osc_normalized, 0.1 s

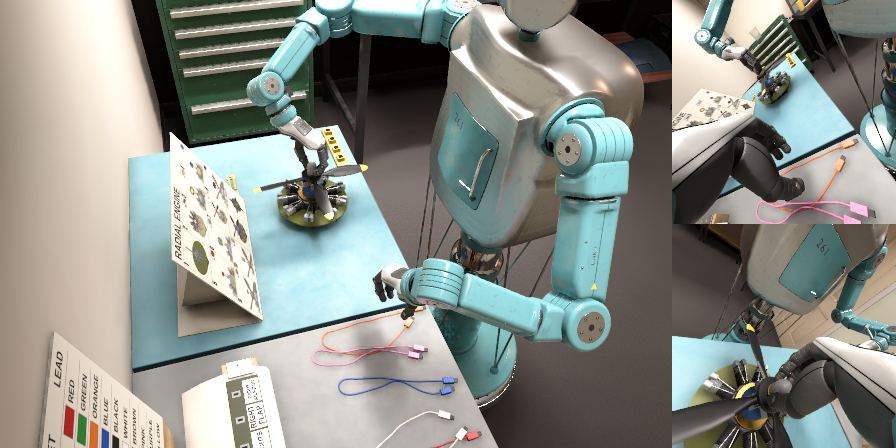R 430 -186 146, -2 2 -100, -68 73 3, 16, tips 16 32 124, 22 62 125, 4 63 125. L 371 240 113, 0 0 -100, -26 97 0, 40, tips 15 -19 124, 21 -74 126, 4 -74 125. Base. Camera 676 766 962, -22 -66 -72, -95 30 2

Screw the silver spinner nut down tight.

[0.000, 0.000, 0.000, -0.004, -0.003, -0.350, 0.98, 0.000, 0.000, 0.000, 0.000, 0.000, 0.000, 0.000, 0.000, 0.000, 0.000, 0.000, 0.000, 0.000, 0.000, 0.000, 0.17, 0.000, 0.000, 0.000, 0.000, 0.000, 0.000, 0.000, 0.000, 0.000, 0.000, 0.000, 0.000]
